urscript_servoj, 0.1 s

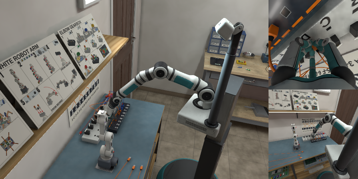R joints -25 62 75 -15 17 22, 744 299 66, 43 11 -90, 86 24 44, 16, tips 0 -13 145, 11 -4 144, 13 10 145, -14 12 145, -12 -4 143. Torso joints 727. Base. Camera -232 1455 1289, 44 -72 -53, -84 -54 5
servoj([-0.4358, 1.0876, 1.3054, -0.2568, 0.3024, 0.3895])
rq_move(229)
set_thumb([0.000, -0.013, 0.145])
set_index([0.011, -0.004, 0.144])
set_middle([0.013, 0.010, 0.145])
set_ring([-0.014, 0.012, 0.145])
set_little([-0.012, -0.004, 0.143])
set_torso([0.727])
set_base([0.000, 0.000, 0.0000])

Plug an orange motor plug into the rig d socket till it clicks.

servoj([-0.4348, 1.0909, 1.3088, -0.2589, 0.2976, 0.3910])
rq_move(254)
set_thumb([0.000, -0.012, 0.144])
set_index([0.010, -0.003, 0.143])
set_middle([0.006, 0.008, 0.143])
set_ring([-0.006, 0.009, 0.143])
set_little([-0.011, -0.003, 0.143])
